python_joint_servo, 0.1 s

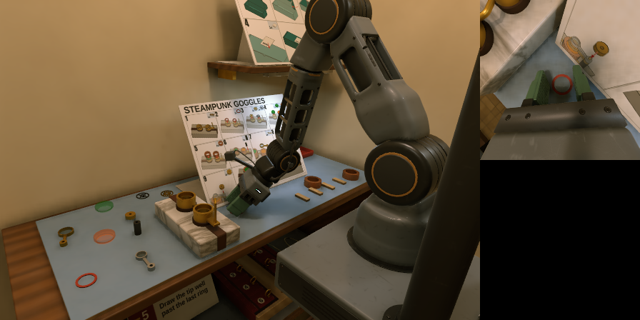R joints 1 31 137 109 35 18, 430 96 881, 38 54 -76, 82 -57 0, 42. Torso joints 528. Base. Camera -129 553 1291, 71 -60 -36, -64 -77 3
arm.servo_j([0.017, 0.535, 2.384, 1.908, 0.612, 0.320])
arm.gripper.move(0.042)
torso.move(0.528)
base.move(0.000, 0.000, 0.000)

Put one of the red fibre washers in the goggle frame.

arm.servo_j([0.014, 0.539, 2.379, 1.900, 0.605, 0.331])
arm.gripper.move(0.032)
